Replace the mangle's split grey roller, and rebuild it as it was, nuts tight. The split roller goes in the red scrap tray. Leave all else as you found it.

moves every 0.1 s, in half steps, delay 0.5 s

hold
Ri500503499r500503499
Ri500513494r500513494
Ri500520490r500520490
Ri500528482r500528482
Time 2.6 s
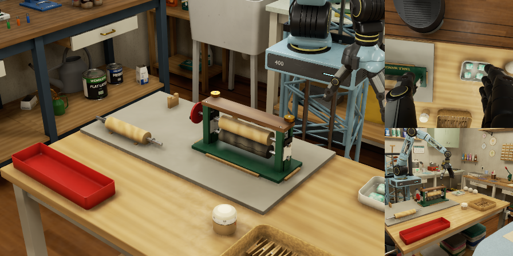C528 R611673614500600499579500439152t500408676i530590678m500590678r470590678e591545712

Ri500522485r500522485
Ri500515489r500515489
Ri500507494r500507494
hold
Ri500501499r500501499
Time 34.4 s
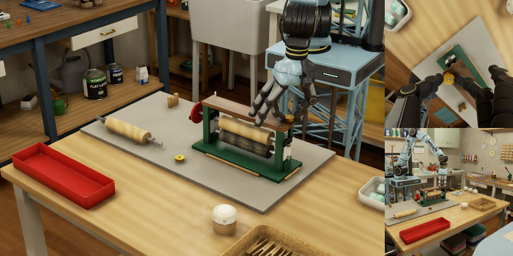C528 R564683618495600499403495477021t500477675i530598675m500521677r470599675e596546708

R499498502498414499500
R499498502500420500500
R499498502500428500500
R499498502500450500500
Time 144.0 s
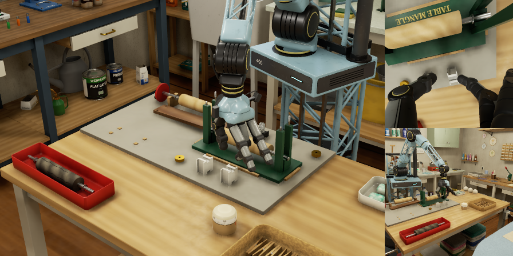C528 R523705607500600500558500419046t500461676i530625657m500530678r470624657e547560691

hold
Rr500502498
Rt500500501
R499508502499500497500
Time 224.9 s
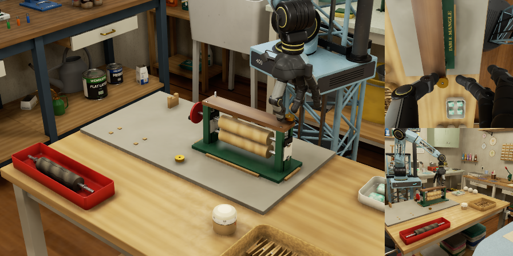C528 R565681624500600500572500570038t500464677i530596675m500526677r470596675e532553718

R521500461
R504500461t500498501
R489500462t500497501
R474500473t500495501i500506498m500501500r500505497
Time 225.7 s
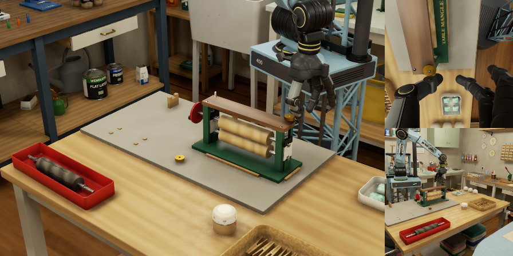C528 R575681622500600500572500569028t500475674i530596675m500526677r470596675e535554713

R479504537
R498502540
R510500540t500503500
R525498531e511488517
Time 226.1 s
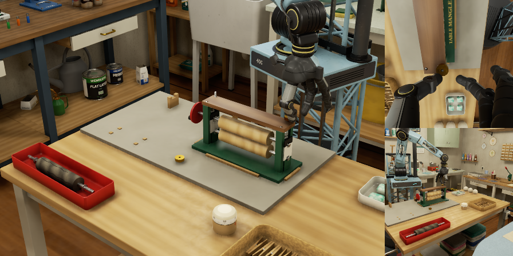C528 R568681618500600500571500570034t500470675i530602672m500527677r470603672e531555713

R538500519t500506499e512494502
R542502501t500508499
R545500483t500508498
R539500466
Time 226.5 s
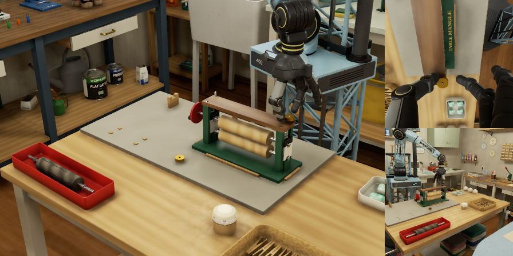C528 R565682624500600499572500569039t500464676i530603672m500527677r470603672e532553718

R521500461
R504500463t500498501
R489502462t500497501
R475502471t500495501
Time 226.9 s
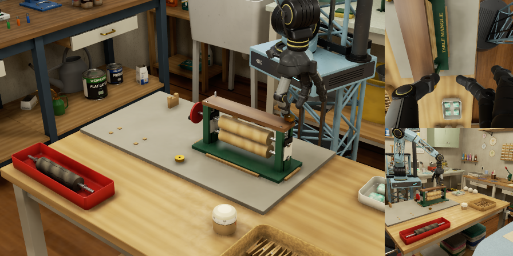C528 R570681630499600500573501568035t500469676i530603672m500527677r470603672e535551721

R463500484t500494502
R457500501t500493502
R458502516t500493502
R466504532t500495501
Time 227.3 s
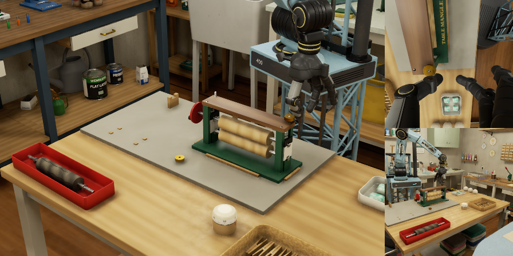C528 R575681621500600500572500569029t500475674i530603672m500527677r470603672e534555712

R481502538t500498501
R497500542t500501500
R510500540t500503500
R525500531t500505499
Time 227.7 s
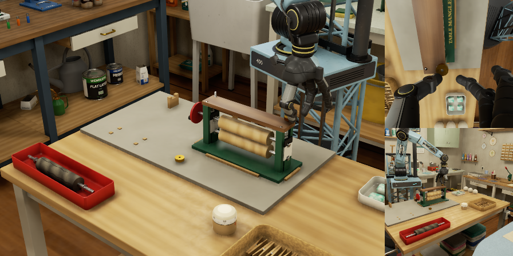C528 R568681618500600500572500570034t500470676i530603672m500527677r470603672e531556713

R536500518t500506499
R542502501t500507498
R545502483t500507498
R539502466
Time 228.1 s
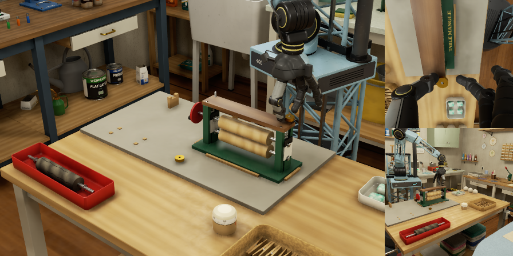C528 R565682625500600499572500569039t500464677i530603672m500527677r470603672e532553719

R521500461
R502500462t500498501
R489500462t500497501
R475500471t500495502
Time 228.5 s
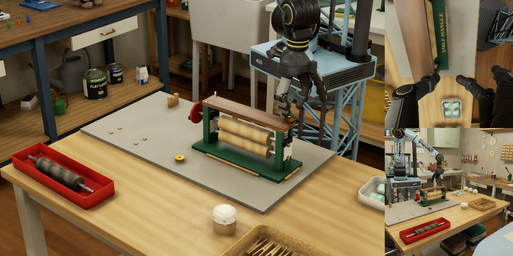C528 R571682629499600500573501568032t500471675i530603672m500527677r470603672e536551719

R463500484t500494502
R459500501t500493502
R458502514t500493502
R468506511t500495501
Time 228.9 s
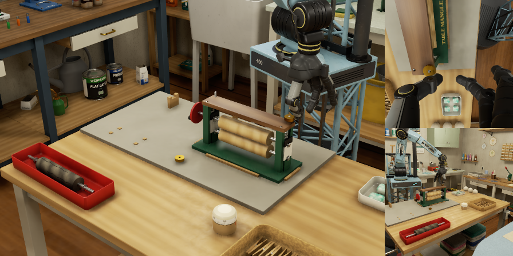C528 R575682621500600500572500569028t500475674i530603672m500527677r470603672e535555712

R481508499t500498501
R492506493
R495502496t500502500i500508495m500501501r500508495
Ri500510494r500510494
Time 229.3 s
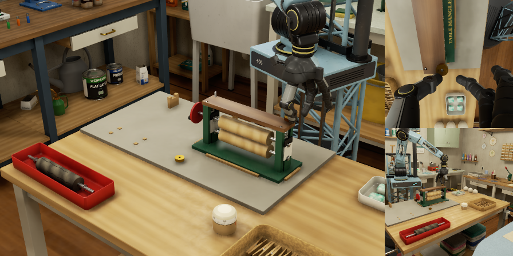C528 R570681618500600500572500570032t500471675i530603672m500527677r470603672e532556712

Rt500502499
Rt500502499
hold
Rt500502500i500513490m500499500r500512490
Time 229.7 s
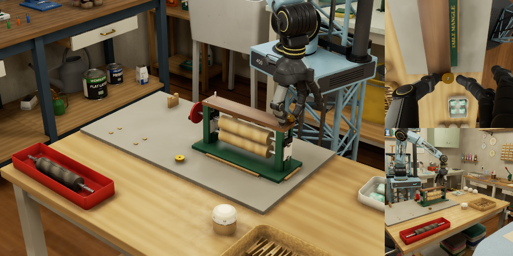C528 R565682618500600500572500569036t500467676i530603672m500527677r470603672e530556713

Rt500504500m500495500
R500500500502502501500i500510492r500510492
Rt500504500m500495500
R500500500500504500500t500504500m500495500
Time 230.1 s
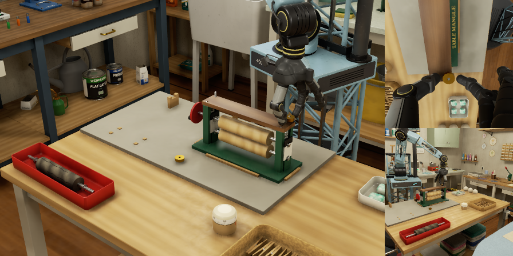C528 R564683618500600500572500569035t500469676i530612666m500528678r470613666e530556713

R500500500498518499500t500504500m500501500
R500500500500534500500t500502499m500495498
R502500501500562500500t500510497i500497503m500482494r500495505
R502500501500586500500t500517494i500493506m500471488r500493506
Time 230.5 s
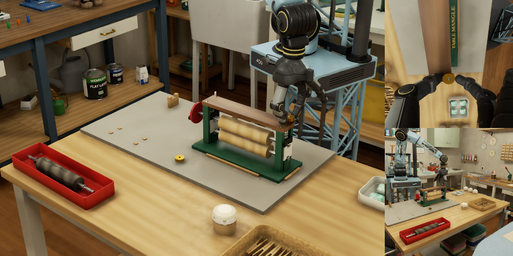C528 R564683618500600500573500569028t500472676i530624657m500524678r470625657e530557712

R501500503500596500500t500520492i500492507m500469486r500493506
R499500502500598500500t500521492i500492506r500490508
R499498502500598500500i500492506m500471487r500493505e542482501
R499498502501598498500i500492506r500495503
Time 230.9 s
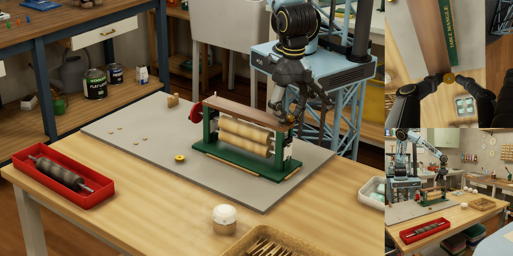C528 R564683618500600500584500554026t500474676i530625657m500524678r470625657e533555712

R499500502499598497500i500492505r500498502
R501500503497598497500i500493505
R501500503496596499500
R501502503496592499500i500496502r500499500
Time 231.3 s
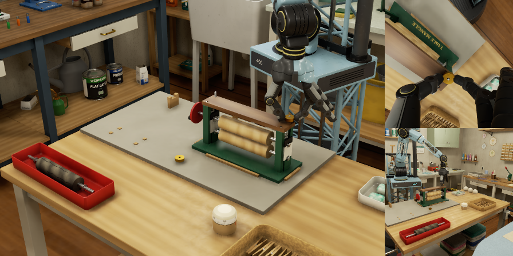C528 R565683618500600500599500486021t500475675i530616665m500520677r470613667e544550712

R501502503496590499500t500519493i500501499m500470486r500497502
R501502503496588499500i500502499m500469486r500495503
R502502501498586499500i500498501r500495503
R502500501500584500500i500497502r500498501
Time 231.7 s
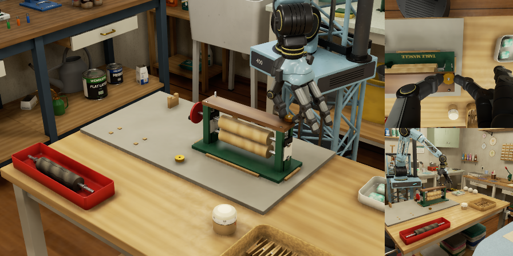C528 R564683618501600497557497418021t500476675i530607671m500521678r470608670e554546713

R502500501500584500500i500498501r500498501
R502500501500586500500i500499501
R502500501500584500500
R502500501500576500500
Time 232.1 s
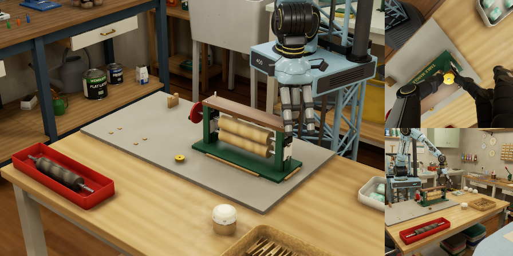C528 R564683618500600495503495400021t500476675i530607671m500521678r470604672e560544713

R502500501500564500500i500503498r500498501
R502500501500538500500
hold
hold
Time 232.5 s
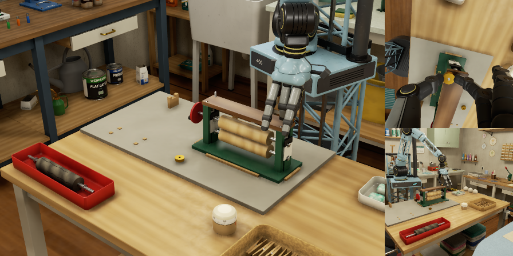C528 R564683618497600496443496418021t500477675i530605672m500521678r470602673e566543712

R501500503499512502500
R501502503499530502500
R502500501500550500500
R500500500500562500500
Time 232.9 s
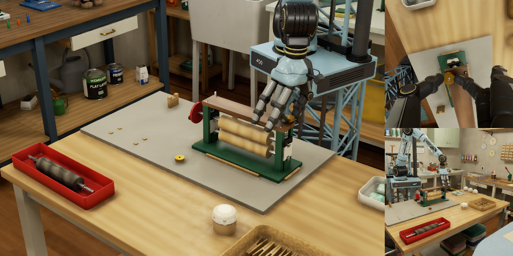C528 R564683618497600497416496445021t500477675i530605672m500521678r470601674e570543711

R500500500500560500500
R500500500500550500500
R500500500500530500500
hold
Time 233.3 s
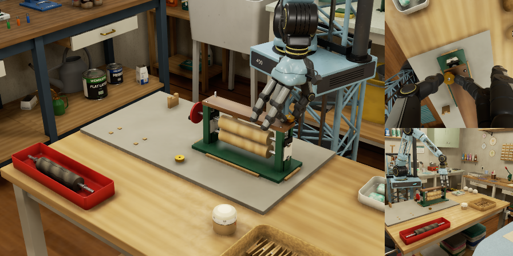C528 R564683618496600497409495458021t500477675i530605672m500521678r470600674e571543711

hold
R500502500501516498500
R500502500501532498500
R500500500500550500500
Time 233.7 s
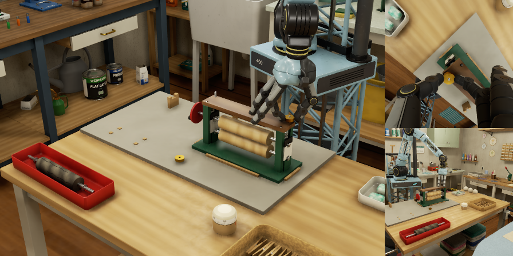C528 R564683618495600499400495496022t500477675i530605672m500522678r470600674e573543710

R500500500500562500500
R500500500500560500500
R500502500500550500500e502502494
R502500505502530501500
